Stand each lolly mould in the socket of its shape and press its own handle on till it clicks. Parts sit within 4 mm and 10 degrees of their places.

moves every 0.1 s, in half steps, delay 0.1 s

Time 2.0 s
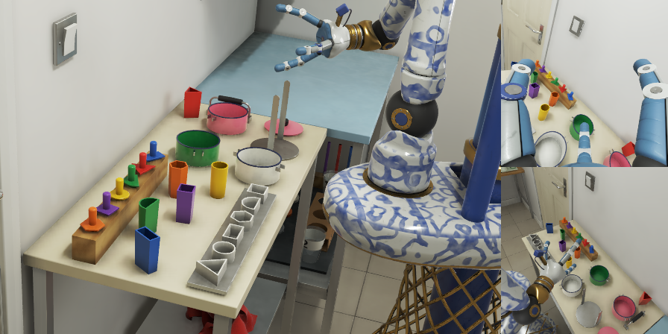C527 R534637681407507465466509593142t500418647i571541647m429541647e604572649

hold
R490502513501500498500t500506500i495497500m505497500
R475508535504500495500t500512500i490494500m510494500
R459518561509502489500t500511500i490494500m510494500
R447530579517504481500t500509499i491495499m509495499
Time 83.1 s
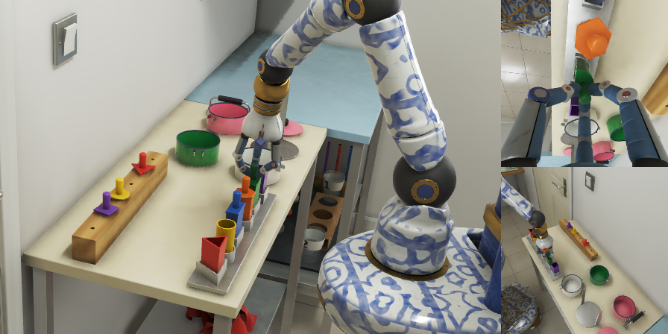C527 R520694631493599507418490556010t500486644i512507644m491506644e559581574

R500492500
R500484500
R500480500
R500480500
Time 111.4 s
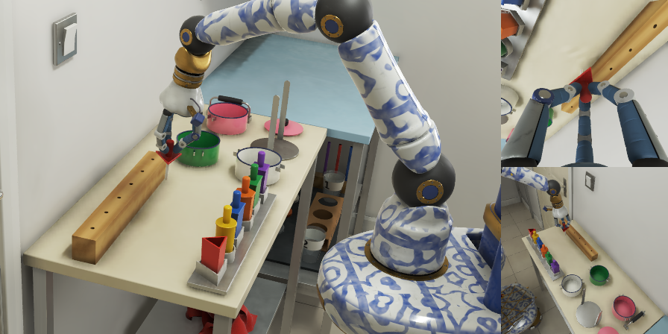C527 R478676610483598508402482505010t500487647i512507647m490506646e552583564

R564492388498484499500
R564494386499484497500
R564494388499486497500
R564498388499488497500
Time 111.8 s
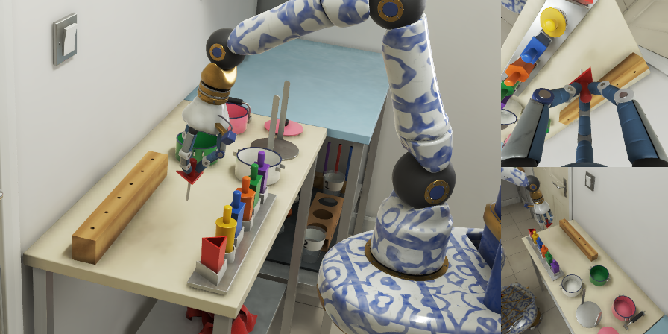C527 R491675587482598505402482495010t500487647i512507647m490506646e571575560

R563502390500490500500
R554508406500492500500
R542512427
R523510460
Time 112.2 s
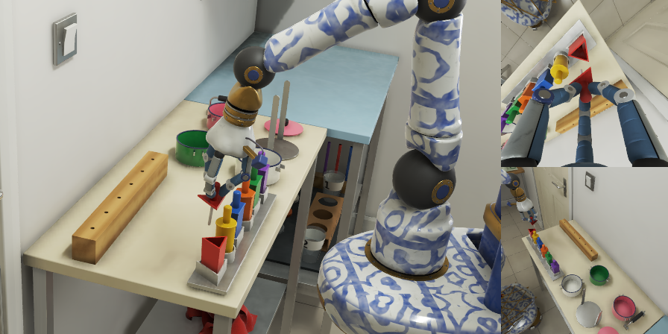C527 R503676567481598505402481489010t500487647i512507647m490506646e584573562

R509504484t500513494i484489490m513492492
Rt500511495i487490492m511494494
Ri486490492
R500504500499500497500
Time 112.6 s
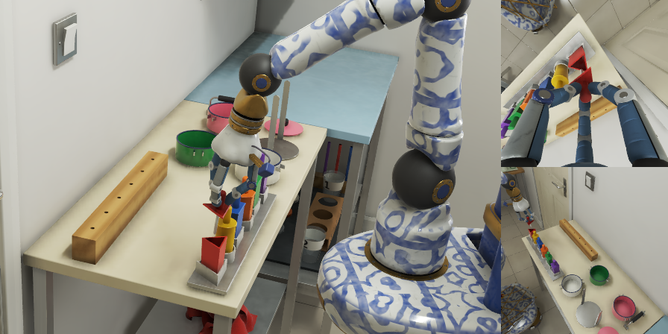C527 R504677565481598504402482489011t500487647i513507647m490506646e585573562

R497520501493498490500
R496536500489498486500
R495548502
R499550502497500497500
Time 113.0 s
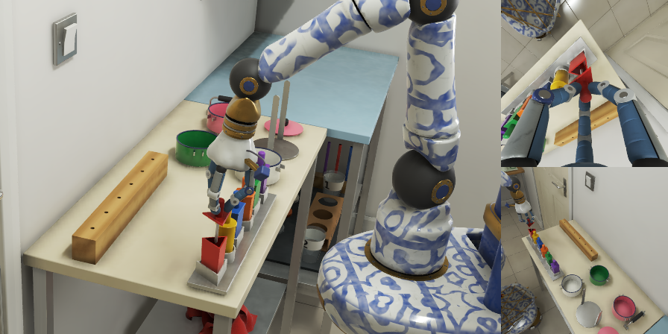C527 R503683565488599499401488489011t500487647i513507647m490506646e577574559

R502544501498500499500t501512494i485489491m512493493
R500536500t501511495i486490492m511494494
R500530500t501511495
R502524501t501511495
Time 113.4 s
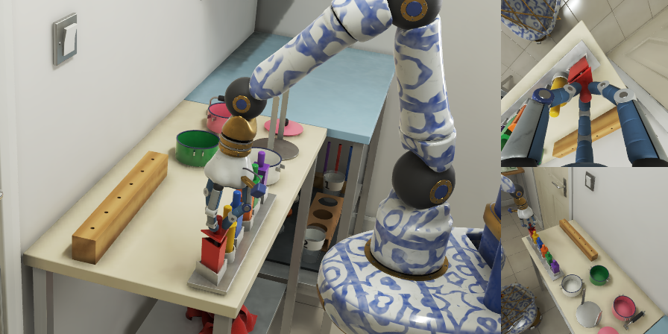C527 R503692565489599498401489489011t500487647i513507647m490506646e571576556

R500520500e486504487
R500518500
R500520500t501512494i485489490m512493493
R500522500t500513493i483490490m514491491
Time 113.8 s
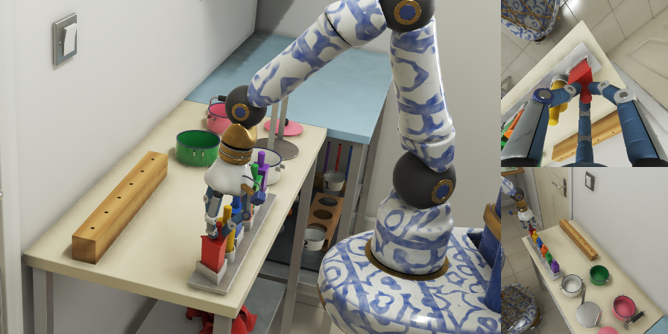C527 R504694565488599498401488489010t500487647i512507647m490506646e569576555

Rt500514493i482489489m516490490
Rt500514493i481488489
R500512500
R500504500
R500494500
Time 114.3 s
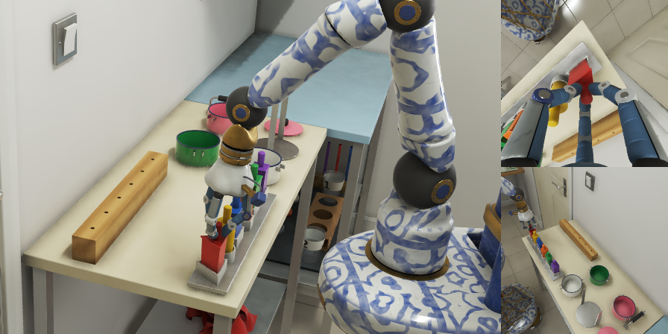C527 R504694565488599498401488489010t500488646i512508646m490507645e569576555

R499486502
R499482502t500513494i484490491m515491492
R500482500t500511495i486491492m512493493
hold
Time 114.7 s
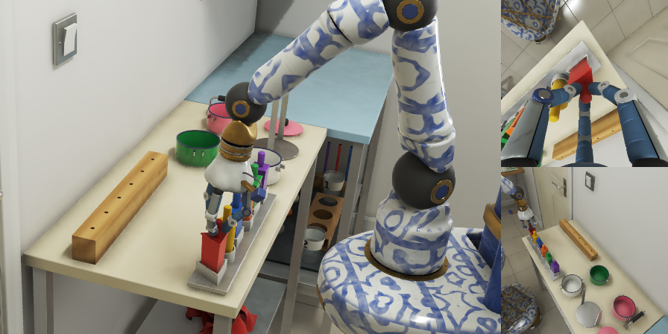C527 R504692565489599498401488489010t500487647i512508647m490506646e571576556

R498494499
R500498500
hold
hold
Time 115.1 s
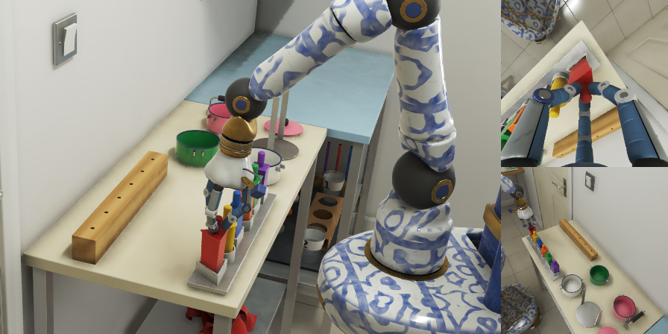C527 R504691565489599498401488489010t500487647i512508647m489506646e572575556

hold
R500514500t500506498i493495497m507497497
R500528500t500499500i499500500m501500500
Ri501500500m499500500
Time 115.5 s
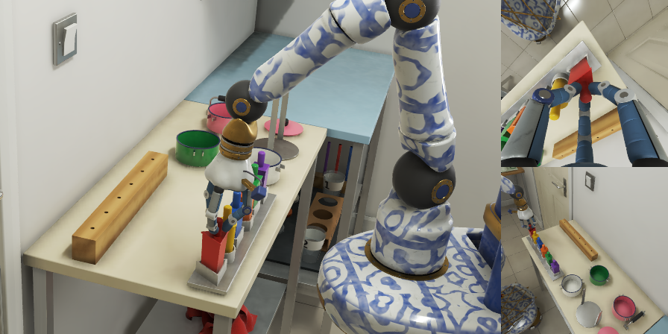C527 R504693565489599498401489489012t500486647i513508647m489507647e569576555

Rt500499499i501501499m499501499
Rt500498499i502501499m498501499
R500498500t500497500m497501500
R500496500t500491500i507504499m492504500
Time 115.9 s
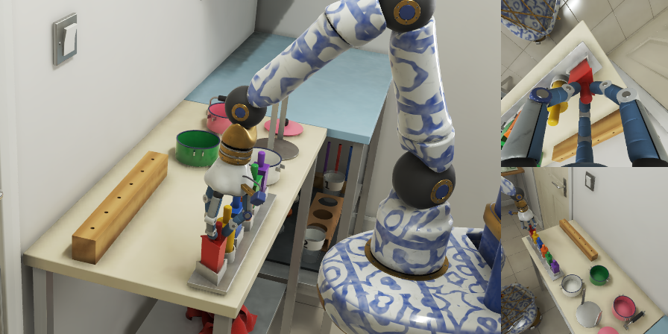C527 R504694565489599498401489489016t500484646i515509647m487508646e569576555

R500492500t500487500i511506500m488507500
R500476500t500485500i513507500m486508500
R500454500501500503500
R502426501502500510500
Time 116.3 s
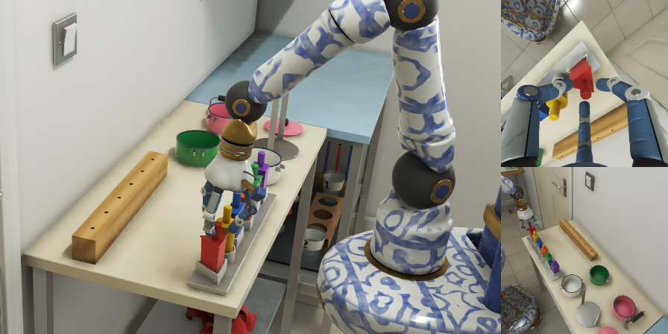C527 R503689565488599499401488489046t500469647i527516647m474515646e573575557

R503406499503500517500
R503410499503500517500
R502428501502500514500
R500460500
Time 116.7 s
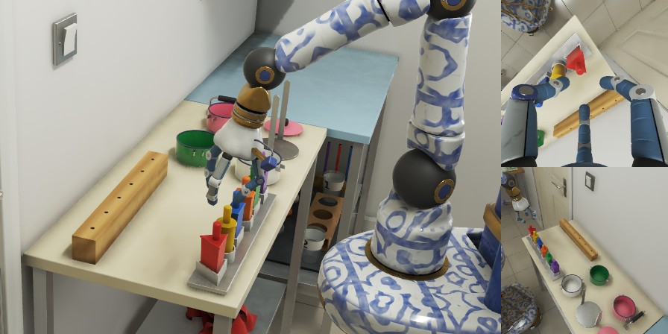C527 R504671565476597501403477489050t500467647i529517647m472516646e590572566

hold
hold
hold
hold
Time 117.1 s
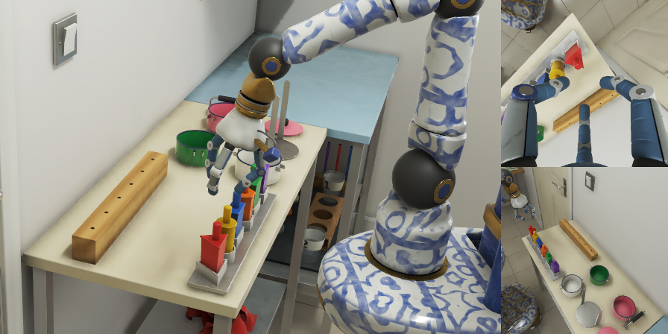C527 R504669565476597501404476489050t500467647i529517647m472516646e591572567

hold
hold
hold
hold
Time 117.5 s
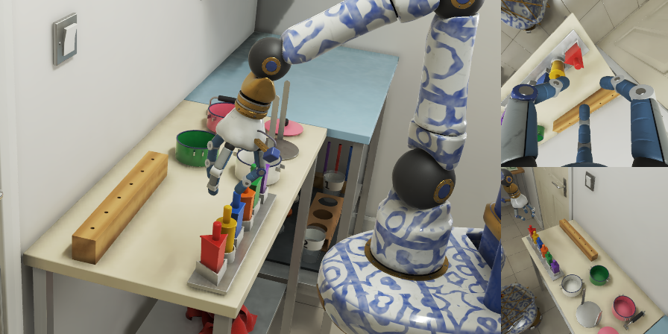C527 R504669565476597501404476489050t500467647i529517647m472516646e591572567

hold
hold
hold
hold
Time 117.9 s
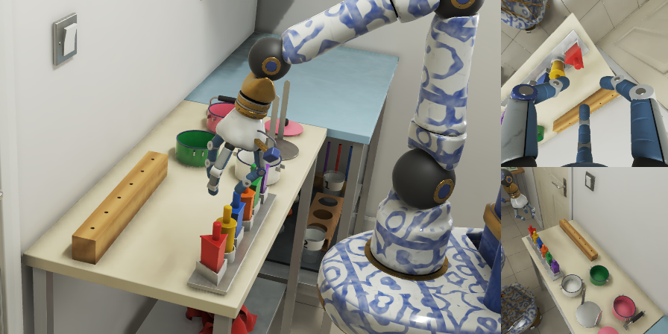C527 R504669565476597501404476489050t500467647i529517647m472516646e591572567

done
